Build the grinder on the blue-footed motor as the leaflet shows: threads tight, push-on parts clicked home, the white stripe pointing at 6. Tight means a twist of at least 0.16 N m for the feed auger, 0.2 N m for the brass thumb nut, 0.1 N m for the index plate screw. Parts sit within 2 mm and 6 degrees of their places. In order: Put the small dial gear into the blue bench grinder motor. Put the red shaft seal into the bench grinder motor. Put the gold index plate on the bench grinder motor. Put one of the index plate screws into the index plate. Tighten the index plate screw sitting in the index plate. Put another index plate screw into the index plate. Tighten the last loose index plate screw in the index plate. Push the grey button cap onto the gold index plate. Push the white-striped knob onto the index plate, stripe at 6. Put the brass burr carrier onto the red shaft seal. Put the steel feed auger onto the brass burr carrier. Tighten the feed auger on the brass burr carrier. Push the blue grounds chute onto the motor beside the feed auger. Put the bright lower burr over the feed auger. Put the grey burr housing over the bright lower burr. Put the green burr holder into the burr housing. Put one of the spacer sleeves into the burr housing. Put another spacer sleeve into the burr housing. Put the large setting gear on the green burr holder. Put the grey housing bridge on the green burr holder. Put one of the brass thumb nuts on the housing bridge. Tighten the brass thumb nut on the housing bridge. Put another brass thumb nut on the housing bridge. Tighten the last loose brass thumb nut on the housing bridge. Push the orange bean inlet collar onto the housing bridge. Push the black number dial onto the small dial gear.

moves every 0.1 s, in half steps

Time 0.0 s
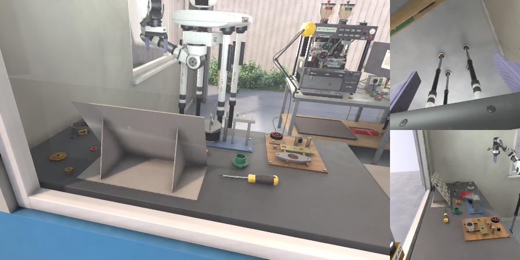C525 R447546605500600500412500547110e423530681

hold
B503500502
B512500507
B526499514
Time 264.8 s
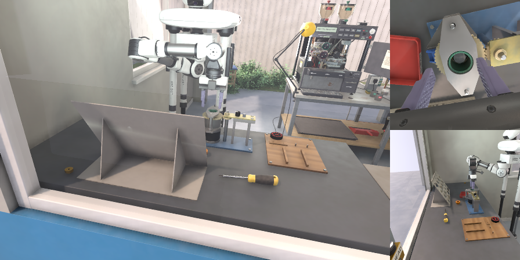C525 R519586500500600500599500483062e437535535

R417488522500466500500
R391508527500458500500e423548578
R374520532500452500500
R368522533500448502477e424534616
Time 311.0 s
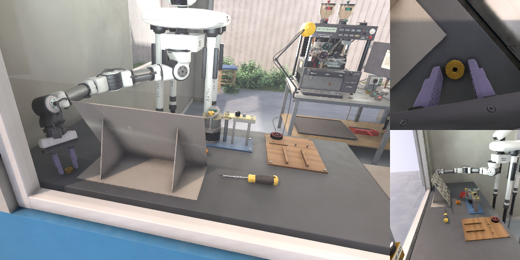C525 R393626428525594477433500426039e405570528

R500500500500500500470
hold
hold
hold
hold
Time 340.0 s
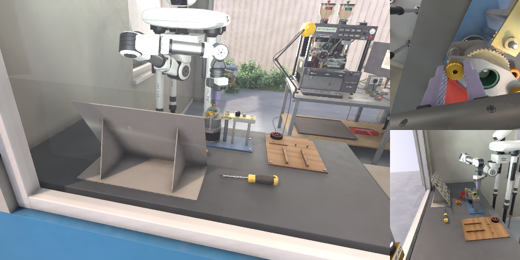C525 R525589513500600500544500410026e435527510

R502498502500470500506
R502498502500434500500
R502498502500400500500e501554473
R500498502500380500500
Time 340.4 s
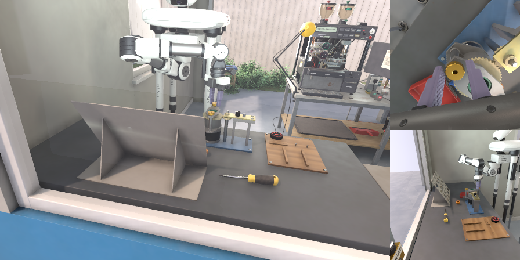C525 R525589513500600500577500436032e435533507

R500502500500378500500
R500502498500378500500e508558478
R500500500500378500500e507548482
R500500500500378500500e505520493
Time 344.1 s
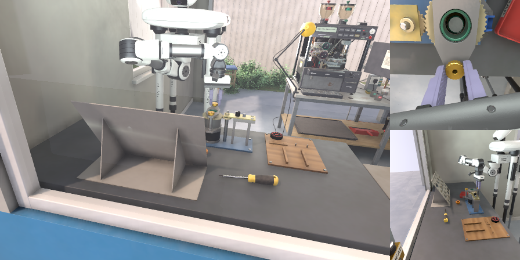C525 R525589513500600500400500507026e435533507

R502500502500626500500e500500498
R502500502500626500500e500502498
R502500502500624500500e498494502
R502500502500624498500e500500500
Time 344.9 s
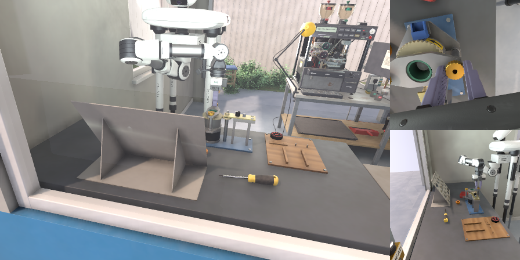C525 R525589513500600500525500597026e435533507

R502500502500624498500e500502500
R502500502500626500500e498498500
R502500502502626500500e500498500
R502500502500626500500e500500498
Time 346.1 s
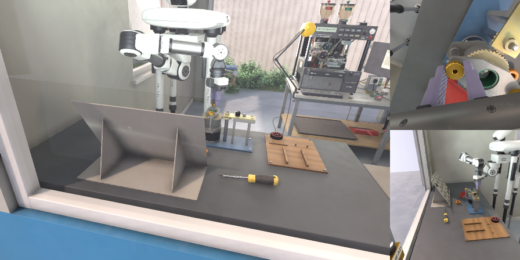C525 R525589513500600500545500411026e435526511

hold
hold
R500500500500500500500
hold
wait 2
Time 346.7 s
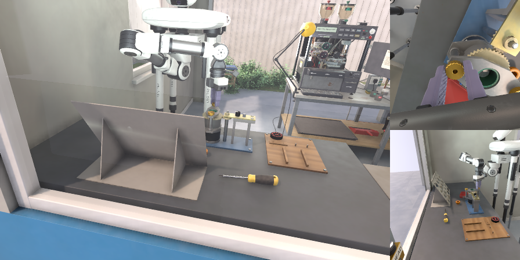C525 R525589513499600500543500410026e435526511

R502500502500486500510
R502500502500468498506
R502500502500432498500
R502500502500398500500e501554473
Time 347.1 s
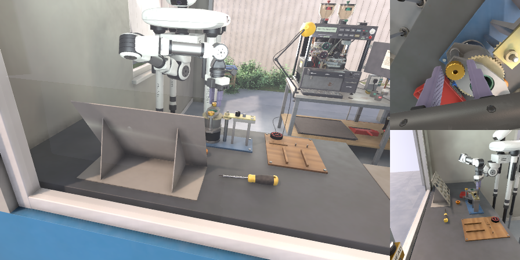C525 R525589513500600500570500429036e434529509

R500500500500378500500
R500500498500376500500
R500500500500376500500e507562474
R500500500500374500500
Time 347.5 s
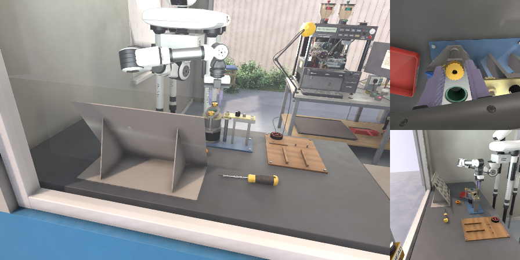C525 R525589513500600500600500498032e435541504

R500502500498374500500e504524491
R500502500498376500500e504500499
R498500500498376500500e496494503
R500500500500374500500e502506498
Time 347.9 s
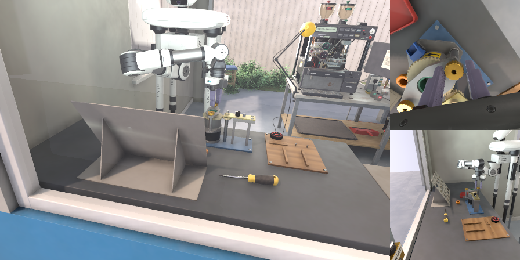C525 R525589513500600500556500583032e436545502

R500500500500374500500e500500500
R500500500500374500500e500494502
R500500500500376500500e500500500
R500500500500376500500e498500500
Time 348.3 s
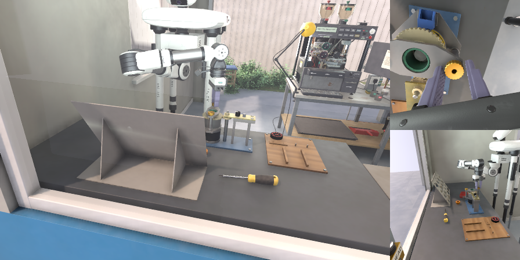C525 R525589513500600500472500596032e436545502

R500500500500374500500e502506498
R500498500500374500500e498494502
R500500500500376500500e502506498
R500500500498376500500e500498500
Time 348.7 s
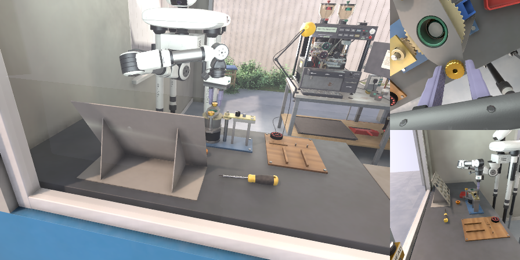C525 R525589513500600500408500539032e436545502

R500500500500374500500e502504498
R500500500500374500500e498494502
R500500500500374500500e502508498
R500500500498376500478e500498500
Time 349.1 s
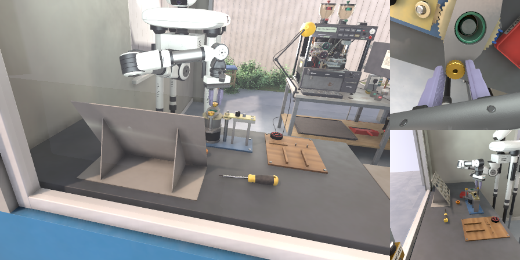C525 R525589513500600500407500464032e436545502

R500500500500376500500e500494502
R500500500500384500500e499490504
R500500500500424500500
R500500500500468500500
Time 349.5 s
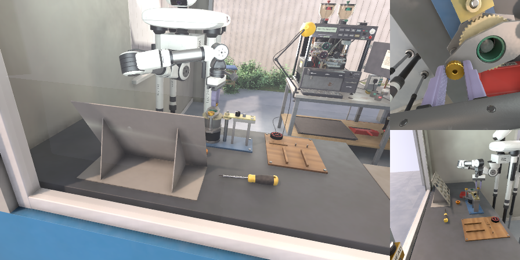C525 R525589513500600500459500409025e436545503

hold
hold
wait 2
R500500502500546500500
R500500502500590500500
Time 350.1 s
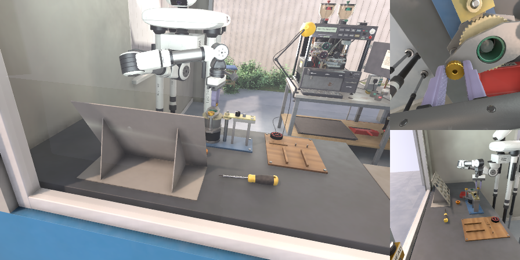C525 R525589513500600500450500413025e436544503

R500500502500614500500
R500500502500614500500e494442523
R500500502500616500500e497460517
R500500502500616500500e498480509
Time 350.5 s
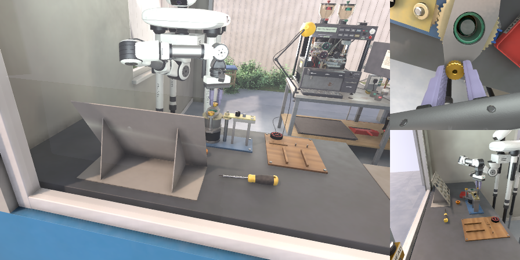C525 R525589513500600500403500475025e435534507

R502500502502616500500e500494502
R502500502502616500500e500492502
R502500502500616500500e499506496
R502500502500616500500e498496502
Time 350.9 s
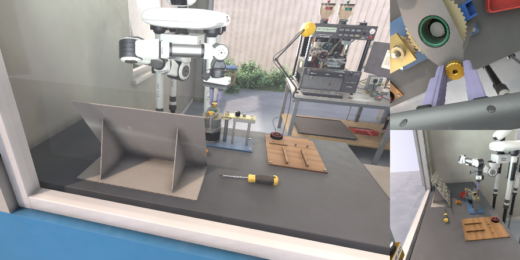C525 R525589513499600500416500554025e435533507

R502500502500616498500e500502500
R502500502500616498500e498500500
R502500502500614498500e500506498
R502500502500614498500e500508498
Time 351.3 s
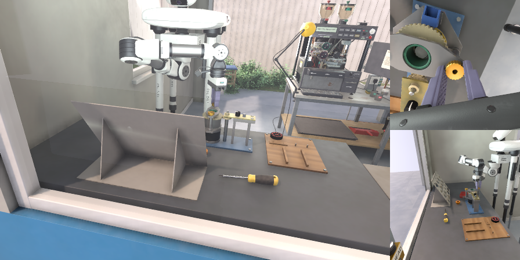C525 R525589513500600500481500598025e435533507

R502500502500614500500e500502498
R502500502500616500500e500500498
R502500502500616498500e498494502
R502500502500616498500e498504498
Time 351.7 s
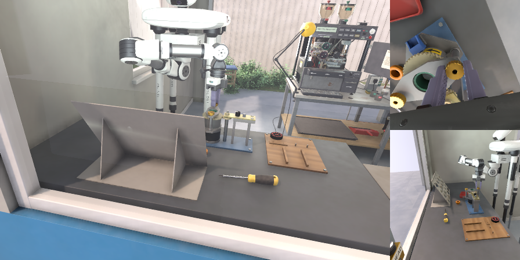C525 R525589513500600500559500581025e435533507

R502500502500614498500e499494504
R502500502502614500500e500502500
R502500502502616500500e500498500
R502500502502616500500e499506496
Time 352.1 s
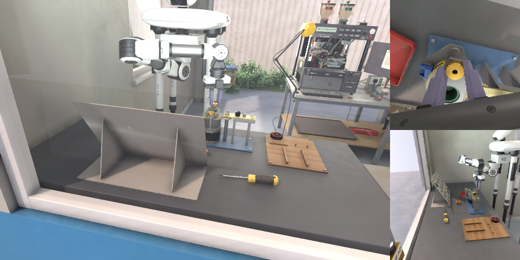C525 R525589513500600500599500514025e435533507

R502500502500616498500e500506498
R500500500500500500500e500500500
hold
hold
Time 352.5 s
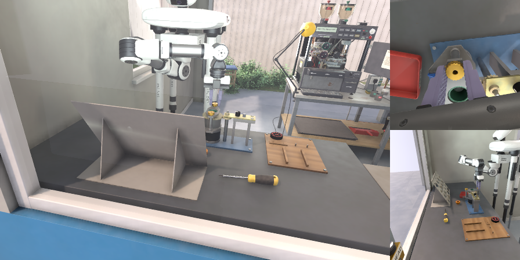C525 R525589513500600500600500490025e435533507

hold
hold
R500500500500506500500
R500500500500544500500e501510496
R502500500500590500500e500498500
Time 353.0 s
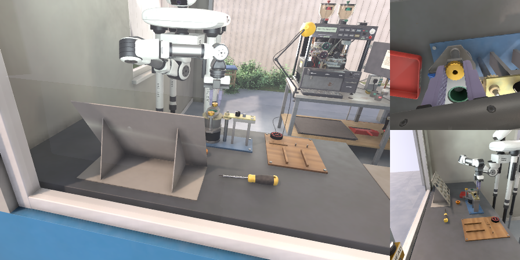C525 R525589513500600500599500483025e435533507

R502500500500616500500e500500500
R502500498500614500510e499486506
R500498500500576500506
hold
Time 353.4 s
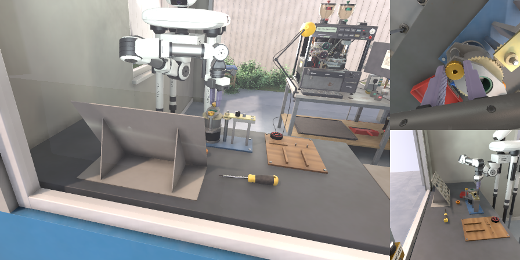C525 R525589513500600500565500424032e435531508

R500500500
R500500498500502500500
hold
R500500500
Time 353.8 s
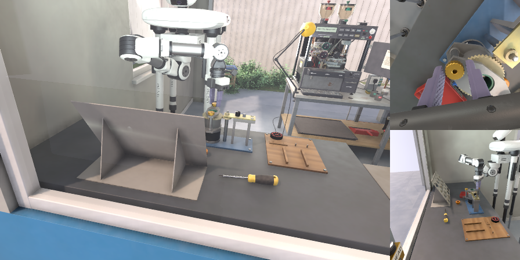C525 R525589513500600500562500421033e435530508

hold
hold
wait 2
R500480500
R499462494
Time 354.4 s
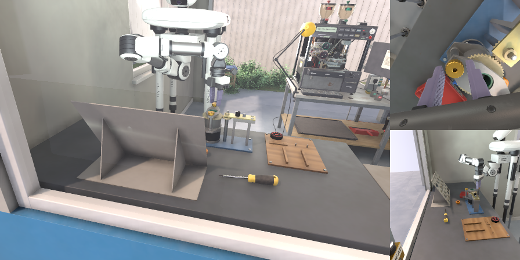C525 R525588513500600500562500422033e435530509

R494454477e493496505
R485462454
R475480423
R470496398500500500525
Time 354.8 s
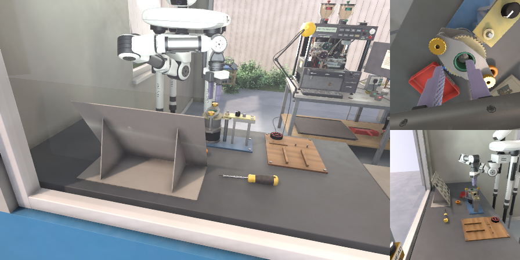C525 R522580501500600500562500422033e432530510

R465508382
R463516379e490534492
R465534380
R469554390498498500500
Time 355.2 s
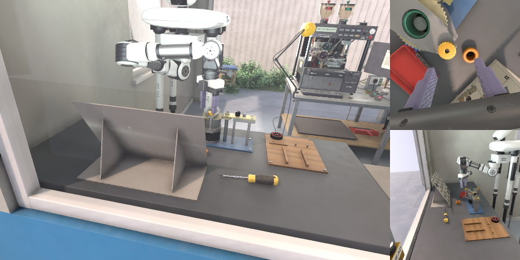C525 R515584480500600501562501422057e430537509

R475582411
R480604437
R489612463
R497606484
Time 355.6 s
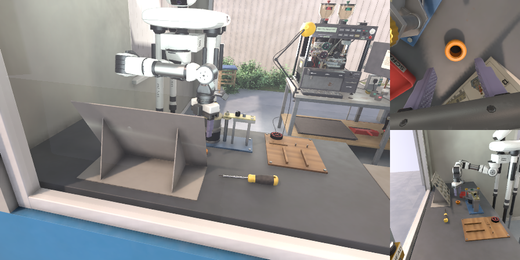C525 R511605465500600501563500422058e430546506

R501582496
R500556500
R500532500
R500518500
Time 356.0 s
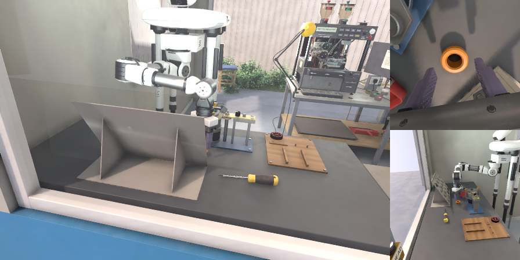C525 R511616465500600500563500422058e430552505

hold
hold
hold
R500514502e502512498
R500530502e498522498
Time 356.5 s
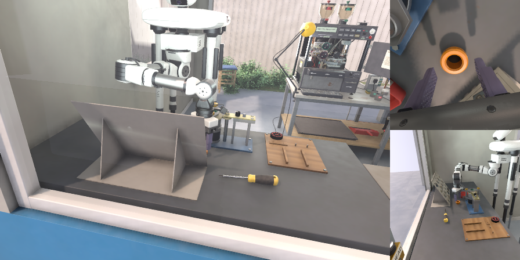C525 R511617465500600500563500422058e429553505

R500536500
R498532500
R500522500
R500512500
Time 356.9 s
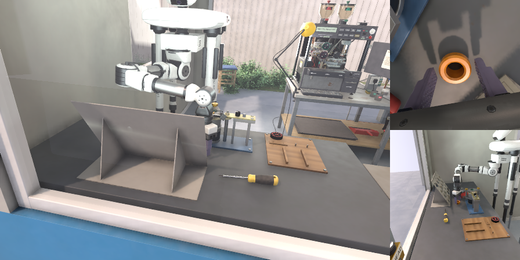C525 R511623466500600500563500422058e429557504

hold
R500502500
R500500500500498500470
hold
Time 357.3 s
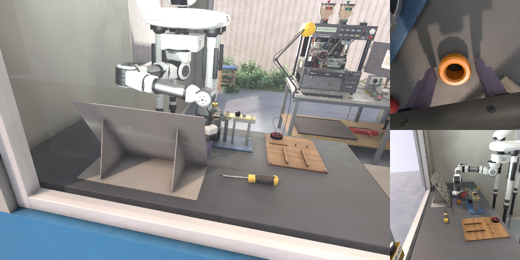C525 R511624465500600500563500423058e429557504

R500500500
hold
hold
hold
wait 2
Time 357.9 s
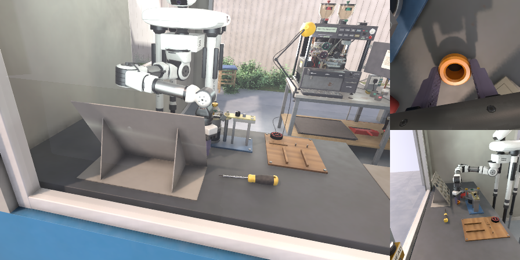C525 R511624465500600500563500423044e429557504

R500482500
R500458500
R500426500
R500404500
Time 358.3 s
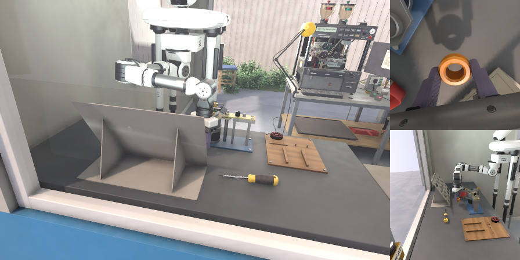C525 R511614465500600500563500423044e429553505

R500386500
R500378502
R502376510e512444508
R506382523e510448510
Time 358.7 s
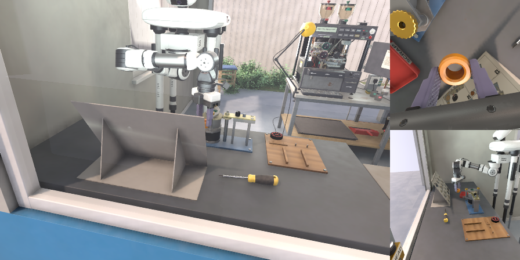C525 R511592466500600500563500423044e430541507

R515408546
R524436571
R532468596500498500500
R537492609
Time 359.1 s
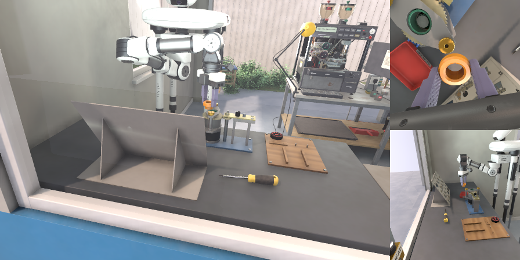C525 R516578479500600499564499423044e431533510

R534510605502498500500e504490501
R529518588502498500500e507498497
R519530559
R512536532
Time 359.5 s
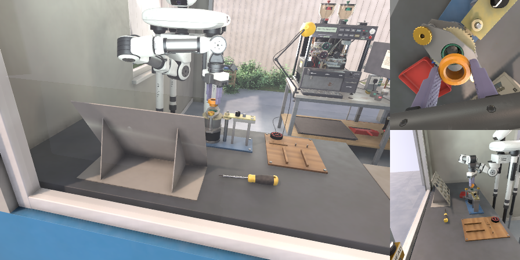C525 R522582498500600499565500424044e432531510

R506528511
R503516504
R500506500
hold
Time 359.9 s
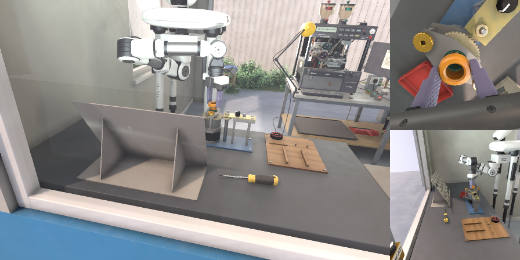C525 R522585499500600500565500424044e432533509

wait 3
R500502500
R500504500
R500508500
R500510500
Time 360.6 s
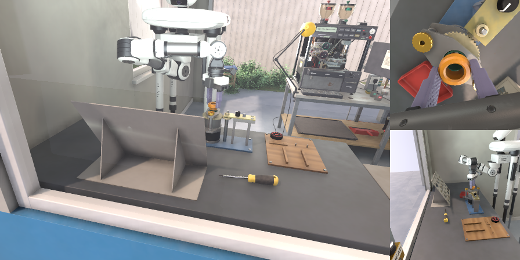C525 R522585499500600500565500424044e432533509

R500512500
R500512500
R500510500
R500510500
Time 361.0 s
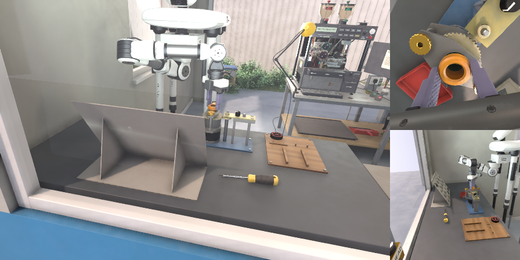C525 R522588499500600500565500424044e432534509

R500510500
R500512500
R500512500
R500512500
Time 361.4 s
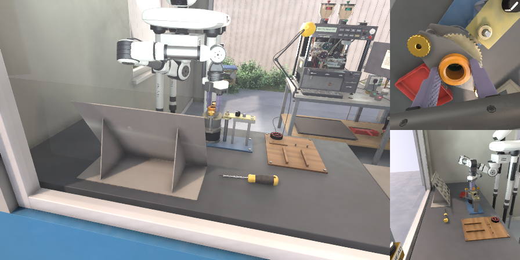C525 R522590499500600500565500424044e432534508

R500516500
R500520500
R500522500
hold
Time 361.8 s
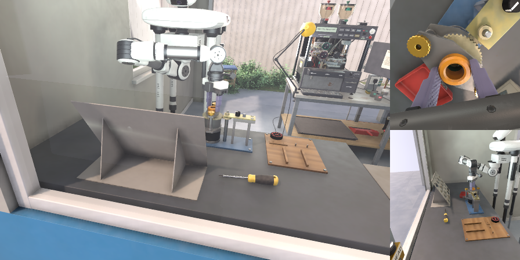C525 R522590499500600499565500424044e432534508

hold
R500512500
R500504500
R500500500
R500496500
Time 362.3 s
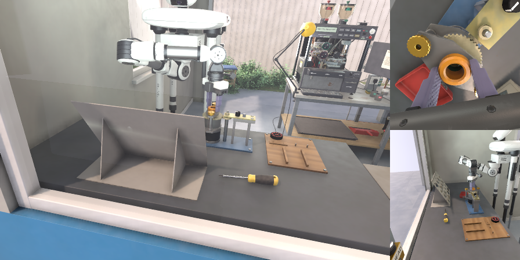C525 R522590499500600500565500424044e432534509

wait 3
R500498500
R500500500500498500510
R500500500500498500508
R500500500500500500500
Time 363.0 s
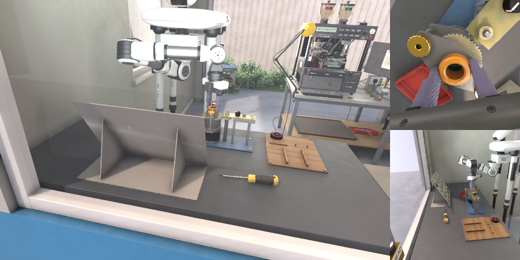C525 R522590499500600500565500424044e432534508

hold
hold
hold
hold
hold
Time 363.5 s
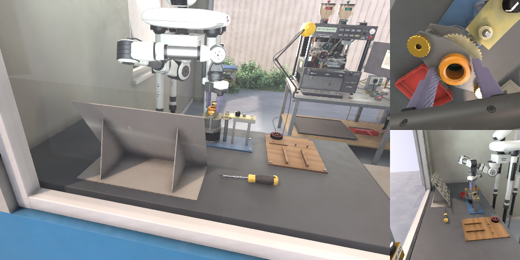C525 R522590499500600500565500424052e432534509

R500480500
R506460501500496500500e508486500
R525452503500488500500e526486489
R549462509500476500500
